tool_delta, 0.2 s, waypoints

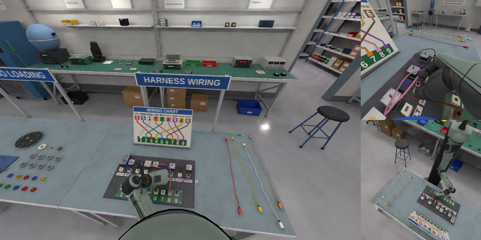R -117 805 385, -6 85 53, 100 2 7, 3, tips 18 41 149, 22 71 150, 9 54 77, -14 52 68. Base. Head -6 42. Camera 1661, 0 67 74, 100 0 0

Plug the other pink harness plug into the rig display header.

R497501506500501499497t502509497i501493499m500500500r500499500 B500500499 E495500
